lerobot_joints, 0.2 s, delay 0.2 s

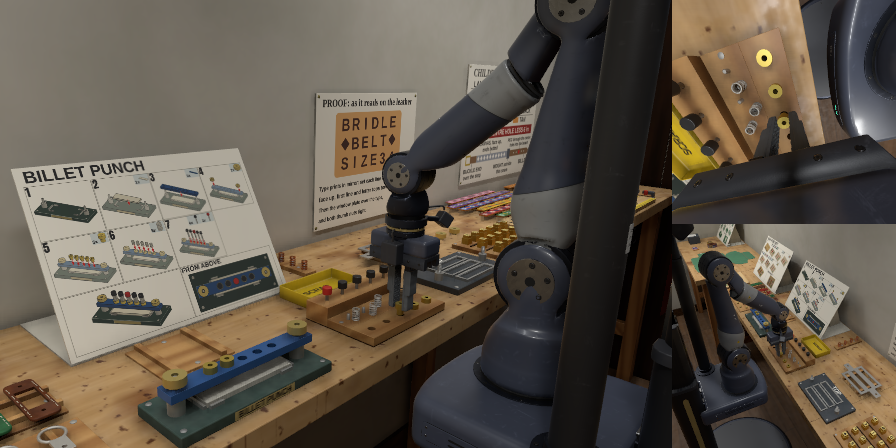R joints -8 4 128 0 48 -83, 282 33 41, 0 0 -100, -100 -2 0, 17. Torso joints 451. Base. Camera -239 779 413, 65 -72 -26, -74 -68 3
{"j1.pos": -8.3, "j2.pos": 3.8, "j3.pos": 128.3, "j4.pos": 0.0, "j5.pos": 47.8, "j6.pos": -82.5, "grip.pos": 15, "t1.pos": 451.4, "forward.pos": 0.0, "left.pos": 0.0, "turn_left.pos": 0.0}

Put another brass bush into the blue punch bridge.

{"j1.pos": -24.0, "j2.pos": 1.8, "j3.pos": 121.3, "j4.pos": 0.0, "j5.pos": 56.8, "j6.pos": -66.9, "grip.pos": 0, "t1.pos": 451.4, "forward.pos": 0.0, "left.pos": -0.1, "turn_left.pos": 0.0}
